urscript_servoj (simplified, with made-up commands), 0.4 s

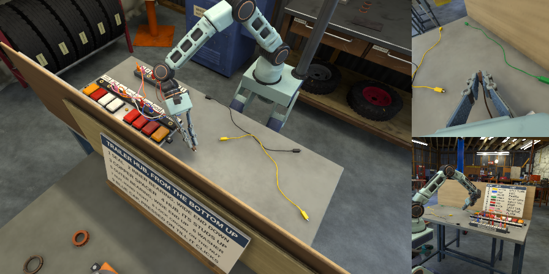R joints 24 38 -3 90 58 68 53, 614 -53 69, 34 68 -65, 92 -39 7, 11. Torso joints 249. Base. Camera 1034 275 836, -50 -31 -81, -56 83 3
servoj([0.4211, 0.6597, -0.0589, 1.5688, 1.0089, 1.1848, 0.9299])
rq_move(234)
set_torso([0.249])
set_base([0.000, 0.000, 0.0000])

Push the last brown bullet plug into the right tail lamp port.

servoj([0.4221, 0.5679, -0.0957, 1.4007, 0.8197, 1.3318, 0.8935])
rq_move(255)
